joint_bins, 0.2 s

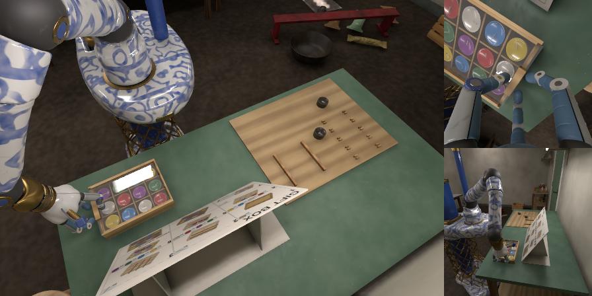R joints 20 52 -32 106 49 53 7, 381 -249 824, 0 28 -96, 0 -96 -28, 32, tips 0 -24 147, 21 12 147, -21 12 146. Torso joints 567. Base. Camera 742 -43 1511, -46 25 -85, 47 88 0

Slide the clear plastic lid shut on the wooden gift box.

126 125 128 130 128 128 129 58 128 128 128 128 128 128 128 128 128 128 128 128 128
